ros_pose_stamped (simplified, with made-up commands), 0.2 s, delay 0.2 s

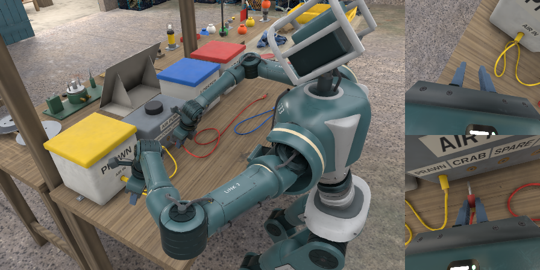R 552 15 56, 41 -1 -91, -1 -100 1, 14. L 454 374 130, 36 11 -93, 31 -95 1, 30. Base. Camera -108 785 816, 47 -66 -58, -84 -53 -7
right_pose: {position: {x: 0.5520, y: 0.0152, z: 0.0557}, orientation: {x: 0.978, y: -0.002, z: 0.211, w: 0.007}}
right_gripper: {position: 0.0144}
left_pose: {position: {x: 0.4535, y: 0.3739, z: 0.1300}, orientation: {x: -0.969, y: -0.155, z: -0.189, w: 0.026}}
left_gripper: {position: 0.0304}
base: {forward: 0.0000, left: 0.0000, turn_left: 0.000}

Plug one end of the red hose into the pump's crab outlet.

right_pose: {position: {x: 0.5598, y: 0.0041, z: 0.0555}, orientation: {x: 0.976, y: -0.003, z: 0.217, w: 0.003}}
right_gripper: {position: 0.0004}
base: {forward: 0.0002, left: 0.0000, turn_left: 0.000}
